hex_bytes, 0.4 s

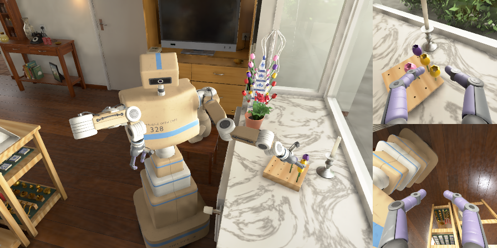R -261 873 931, -10 99 12, -49 5 -87, 36, tips 0 -27 146, 0 26 147. L 569 913 962, 76 61 24, 31 -1 -95, 42, tips 0 29 146, 0 -29 146. Base. Camera 1110, -1 56 83, 100 2 0

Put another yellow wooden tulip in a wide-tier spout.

800800800800800800B748008008008008008007E97F8815800800800AA5800800800800800800800800800
